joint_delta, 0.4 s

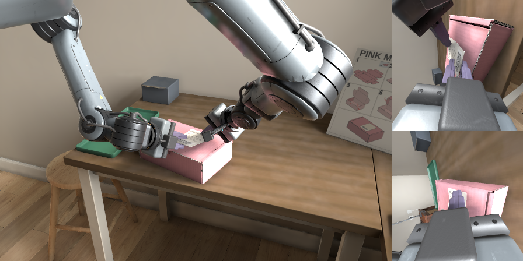R joints 39 30 -73 69 -27 9 102, 528 -46 807, 27 74 -61, 17 -66 -73, 0. L joints 52 2 -138 81 52 -81 -4, 430 -18 815, 87 -1 -50, -50 1 -87, 17. Torso joints 678. Base. Camera -210 -527 1289, 72 51 -48, 57 -82 -1

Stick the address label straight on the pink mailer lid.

R499498498497502495498500 L502496492504506493501501 B500500500
